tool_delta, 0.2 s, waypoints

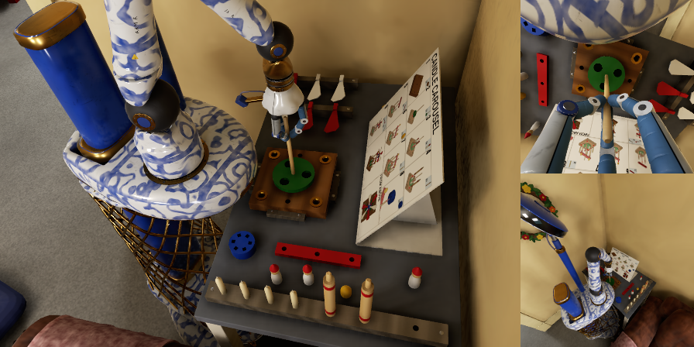R -39 719 736, 0 100 1, 48 -1 88, 5, tips 0 -10 146, 9 5 147, -9 5 146. Base. Camera 1694, -11 75 65, 99 14 0

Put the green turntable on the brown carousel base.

R500500500500500500502t500498500i501500500m499501500 B500500500
